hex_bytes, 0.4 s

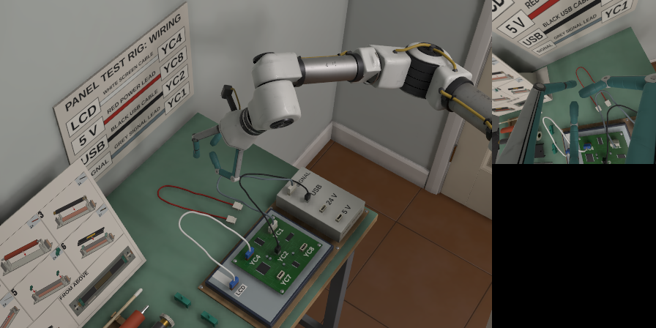R -101 1234 1028, -56 79 24, 82 55 12, 9, tips 0 0 200, 14 8 146, -13 8 146. Base. Camera 1437, 0 78 63, 100 0 0

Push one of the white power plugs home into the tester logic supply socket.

7F48BDBE082A810A79F37800800800800800800800800800800800800
